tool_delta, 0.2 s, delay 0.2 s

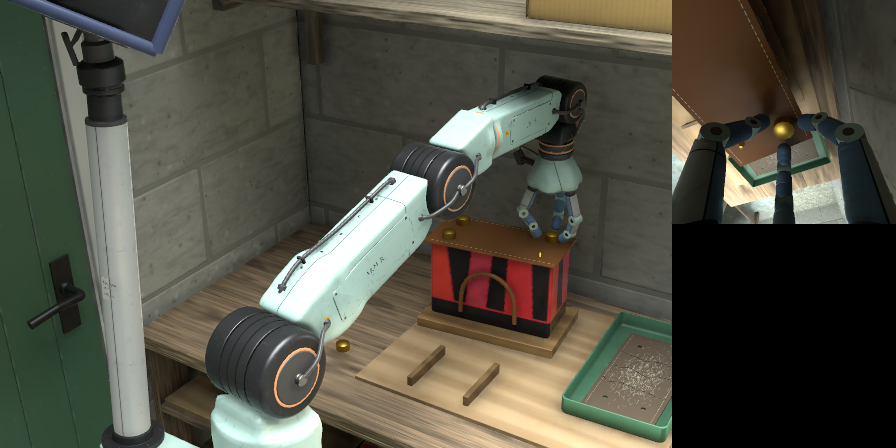R 357 780 1549, 2 100 3, 100 -2 6, 38, tips 0 -27 147, 23 13 147, -23 14 147. Base. Camera 990, -2 44 90, 100 5 0

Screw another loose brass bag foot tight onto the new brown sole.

R500500500500500391499t500501500i500501500m500500500 B500500500
